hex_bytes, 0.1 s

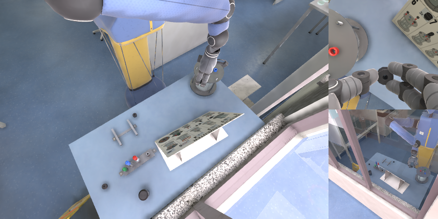R 203 661 490, 0 100 0, -36 0 -93, 12, tips 0 -19 175, 15 17 178, -15 15 177. Base. Camera 922, 0 90 43, 100 0 0

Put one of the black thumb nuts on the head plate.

8E07317F07FF7F4652FF3800800800800800800800800800800800800
